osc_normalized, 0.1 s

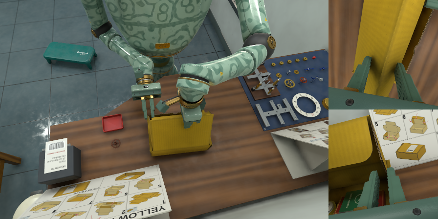R 422 -81 120, 98 2 -18, 2 -100 1, 15. L 475 40 181, 7 1 -100, -100 -2 -7, 40. Base. Camera 710 -75 757, -43 7 -90, 12 99 2

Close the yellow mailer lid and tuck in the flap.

[-0.121, -0.028, 0.026, -0.008, -0.006, 0.002, 0.64, -0.010, 0.000, -0.006, -0.009, -0.027, 0.003, 0.30, 0.000, 0.000, 0.000]
